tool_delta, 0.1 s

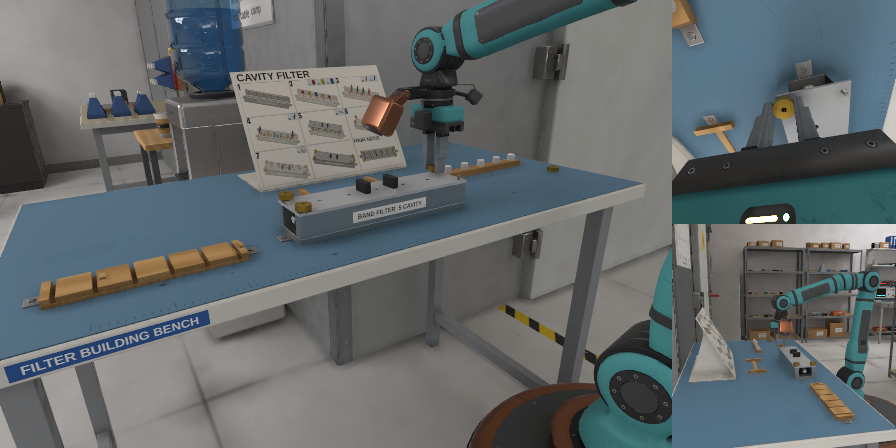R 199 221 912, 0 100 0, 48 0 -88, 25. Camera 295, -1 36 93, 100 4 0

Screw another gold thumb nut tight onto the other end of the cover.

R500500500500500562475
